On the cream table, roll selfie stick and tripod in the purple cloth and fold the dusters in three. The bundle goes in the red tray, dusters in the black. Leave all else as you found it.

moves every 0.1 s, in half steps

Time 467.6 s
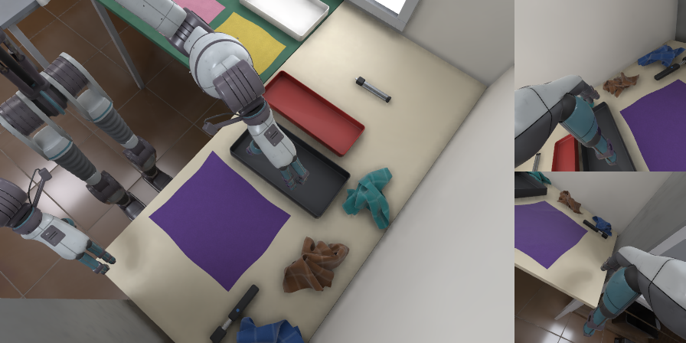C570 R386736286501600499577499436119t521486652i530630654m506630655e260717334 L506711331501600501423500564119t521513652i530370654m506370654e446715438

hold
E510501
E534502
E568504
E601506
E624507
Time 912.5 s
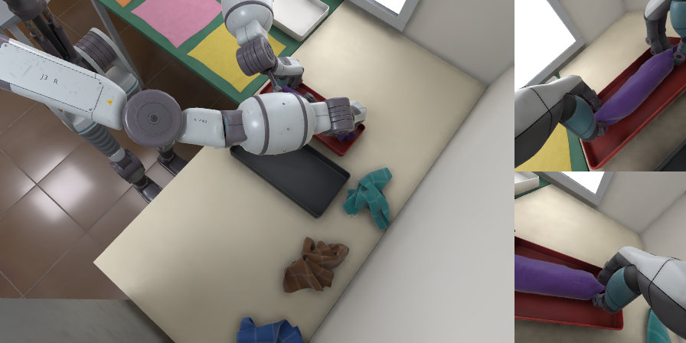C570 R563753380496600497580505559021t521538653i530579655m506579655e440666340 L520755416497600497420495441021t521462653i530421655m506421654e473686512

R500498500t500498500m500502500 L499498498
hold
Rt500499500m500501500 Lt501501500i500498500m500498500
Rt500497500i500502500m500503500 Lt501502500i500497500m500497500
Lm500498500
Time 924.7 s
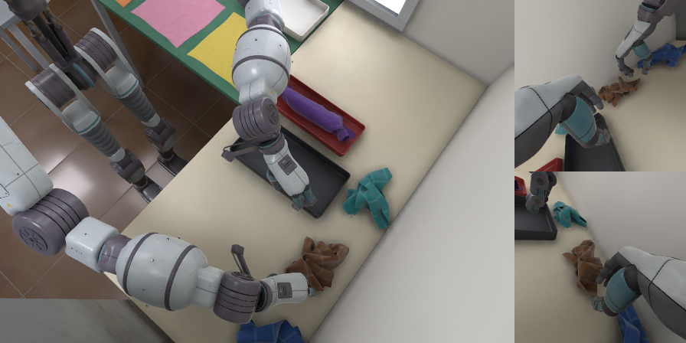C570 R514744260500600500600500504034t522531652i530584654m506586654e381696293 L517728318508599492429511570049t521477653i530407655m506407654e497687456

R500500500t500497501i500502501m500500501
hold
hold
hold
R501506502500498500500
R501516504500496500500
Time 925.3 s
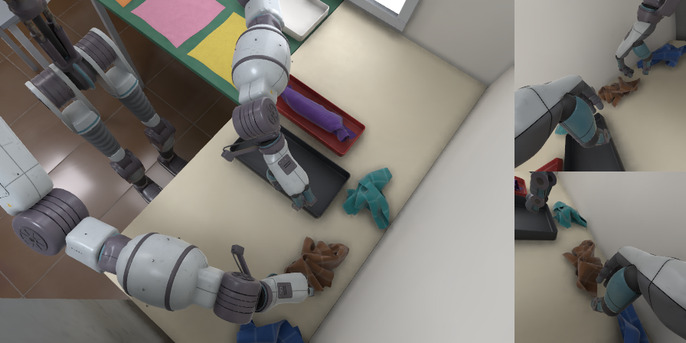C570 R514745260500600500600500505036t522530653i530586655m506586655e382696293 L517728318508599492429511570049t521477653i530407655m506407654e497687456

R504526505502494499500
R504534505501492497500
R505532502499492498500
R503532503499494498500
R503524501
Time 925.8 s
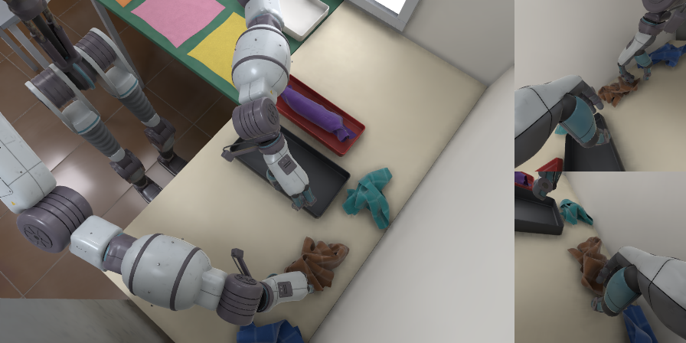C570 R515752261501600500599499510036t522530653i530586655m506586655e383696294 L517728318508599492429511570049t521477653i530407655m506407654e497687456

R501522502t500501500m500499500
R500516500
R500512500
R500508500
Ri500499500
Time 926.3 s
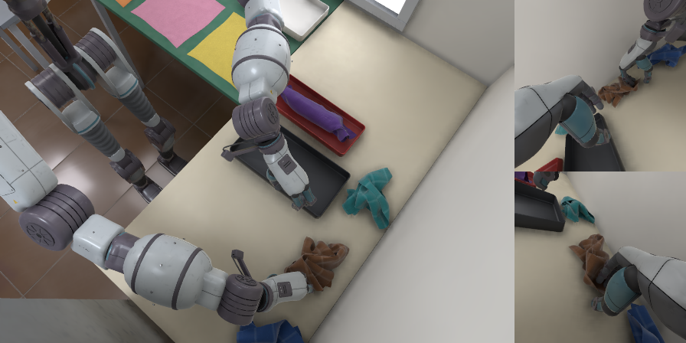C570 R516756261502600500599498511035t522530653i530586655m506585655e384696295 L517728318508599492429511570049t521477653i530407655m506407654e497687456

hold
Rt500502500i500498500m500498500
Rt500503500 L502500499
Rt500507499i500495499m500497499
Rt501513497i500492498m500496499
Rt502519495i500488497m500494498
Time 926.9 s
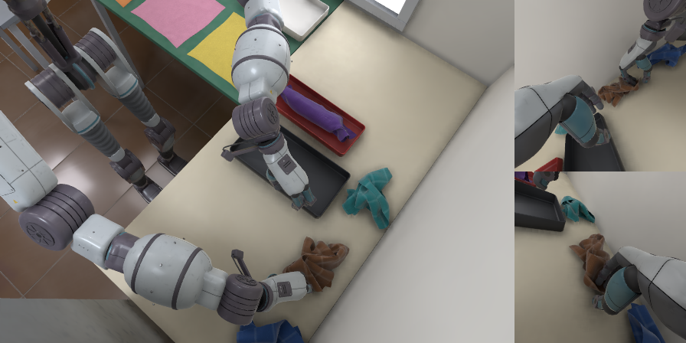C570 R515756261501600500599499511025t522536652i530580654m506582654e384696295 L517728318508599492429511570049t521477653i530407655m506407654e497687456

hold
Rt500508498m500497499
Rt500505499i500496499m500497500
Rt500503500
Rt500504500i500497500m500497500
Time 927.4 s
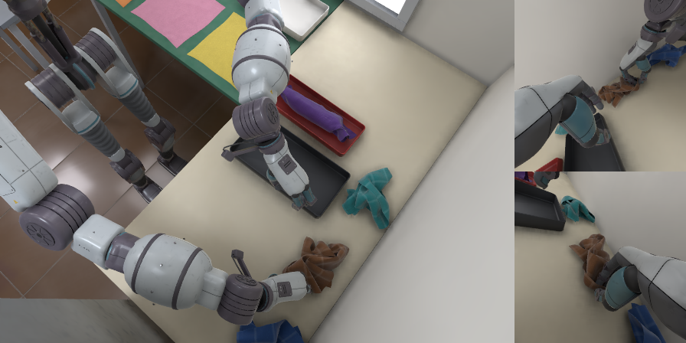C570 R516756261502600500599498511002t523551649i530571652m506575652e384697296 L517728318508599492429511570049t521477653i530407655m506407654e497687456

Rm500497500
R500500500t500505499i499494499m500497500
Rm500497500
Rt500507498i500493498m500497500
Ri500492498m500497500
Rt501508498
Rt501509497i500491497m500498499
Rm500497499
Rt501510497
Ri499491497
hold
Ri499490497
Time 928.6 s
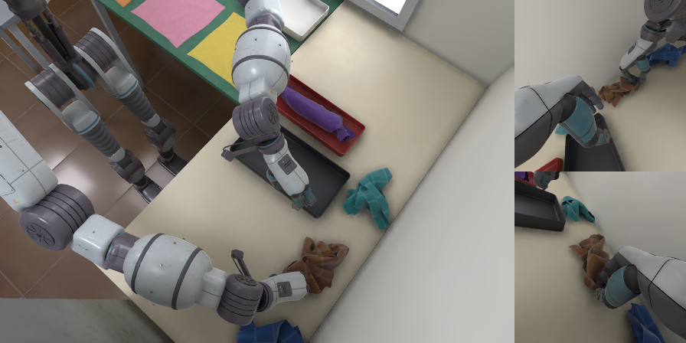C570 R516756261502600500599498511000t522551651i530570654m506568653e384697296 L517728318508599492429511570049t521477653i530407655m506407654e497687456

Rm501498500
Rt501511496
Ri499489496m500497499
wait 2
R497496499
R496490499500502500500i500489496
R496482499
R494478500499504498500
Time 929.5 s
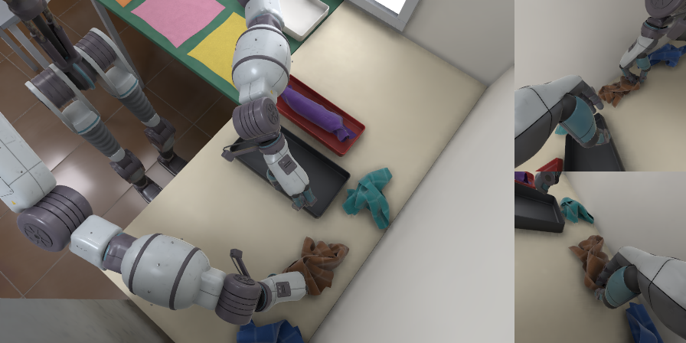C570 R515754261502600500600498510000t522551651i530570654m506567652e382697295 L517728318508599492429511570049t521477653i530407655m506407654e497687456

R492474501499506498500
R491474499
R493474498502504499500
R491474499501506497500
R486474503499508498500
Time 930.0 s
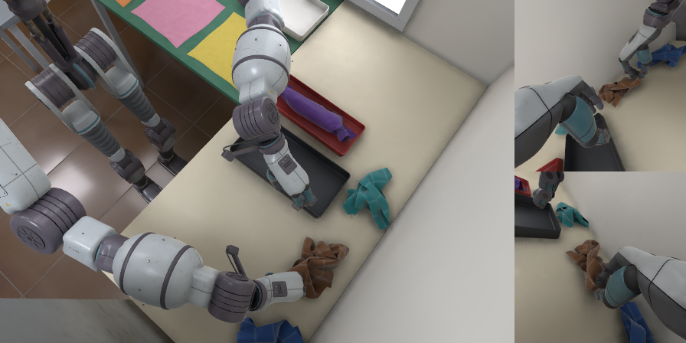C570 R512747261504600500600496505000t522551651i530570654m506567652e379698294 L517728318508599492429511570049t521477653i530407655m506407654e497687456

R482470502499510496500
R475466502500514494500
R469466502499518492500
R467466503499520492500
R470462504499520492500
